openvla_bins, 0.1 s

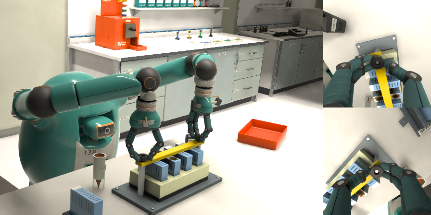R -57 144 1297, -8 95 30, -99 -5 -11, 22, tips 0 -23 145, 12 15 146, -12 17 146. L 128 98 1493, -8 95 29, 51 29 -81, 23, tips 0 22 145, 12 -19 146, -12 -16 146. Base. Camera 676, 7 -95 -30

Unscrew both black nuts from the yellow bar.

128 129 128 131 90 116 14 128 128 128 128 128 128 128 128 128 128 128 128 130 100 120 16 128 126 126 128 130 126 128 130 126 128 128 128
